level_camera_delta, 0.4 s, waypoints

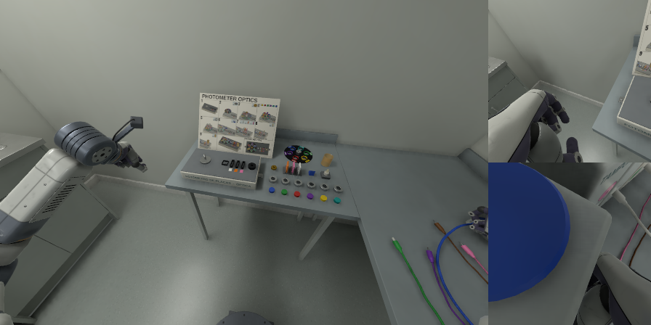R 805 543 276, 13 85 51, 10 50 -86, 0, tips 16 38 105, 18 60 107, 7 45 63, -10 43 56, -22 42 51. L -342 385 399, 22 96 20, 67 0 -74, 13, tips 17 -27 106, 17 -67 108, 7 -44 74, -10 -40 66, -21 -39 59. Base. Head 0 43. Camera 581, 0 68 73, 100 0 0

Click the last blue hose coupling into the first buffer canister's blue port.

R506499502502504502500t506525482i508470474m500500500r500500500l501499501 L502499501500500500500t500500501i500500500m500500500r500500500l501500499 B500500500
